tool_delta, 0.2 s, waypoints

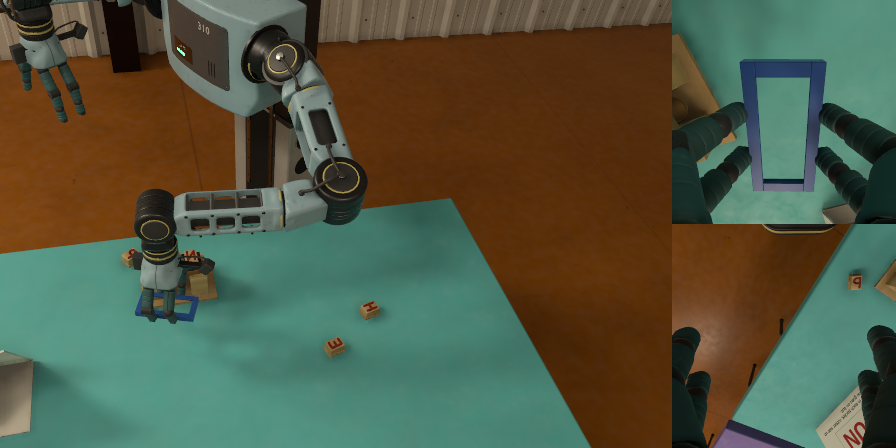R -475 771 1073, 0 100 0, 72 0 -70, 112, tips 19 -66 131, 19 66 131, -19 66 131, -19 -66 131. L -222 991 759, 0 100 -3, -7 -3 -100, 46, tips 19 30 130, 19 -32 131, -19 -31 131, -19 31 131. Base. Camera 1110, 7 70 71, 100 -9 0

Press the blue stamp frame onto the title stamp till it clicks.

R500500500500500500500 L491422477501501479485t500489498i500518496m500517496r500485496 B500500500
